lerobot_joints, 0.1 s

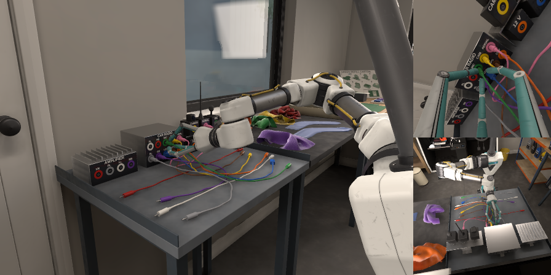R joints 138 42 -108 118 -148 70 94, 812 -114 73, 96 1 -29, -29 0 -96, 23, tips 0 -17 200, 17 9 199, -15 8 199. Torso joints 100. Base. Camera 87 522 357, 64 -72 -26, -75 -66 0
{"j1.pos": 138.2, "j2.pos": 41.7, "j3.pos": -107.9, "j4.pos": 118.3, "j5.pos": -148.4, "j6.pos": 70.3, "j7.pos": 93.7, "grip.pos": 13, "thumb_x.pos": 0.0, "thumb_y.pos": -17.2, "thumb_z.pos": 199.6, "index_x.pos": 17.2, "index_y.pos": 9.1, "index_z.pos": 199.3, "middle_x.pos": -14.9, "middle_y.pos": 8.5, "middle_z.pos": 199.2, "t1.pos": 99.9, "forward.pos": 0.0, "left.pos": 0.0, "turn_left.pos": 0.0}

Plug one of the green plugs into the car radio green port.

{"j1.pos": 139.2, "j2.pos": 41.7, "j3.pos": -109.0, "j4.pos": 119.5, "j5.pos": -148.3, "j6.pos": 70.8, "j7.pos": 94.8, "grip.pos": 14, "thumb_x.pos": 0.0, "thumb_y.pos": -16.8, "thumb_z.pos": 199.5, "index_x.pos": 19.8, "index_y.pos": 8.5, "index_z.pos": 199.5, "middle_x.pos": -15.2, "middle_y.pos": 8.7, "middle_z.pos": 199.1, "t1.pos": 99.0, "forward.pos": 0.0, "left.pos": 0.0, "turn_left.pos": 0.0}
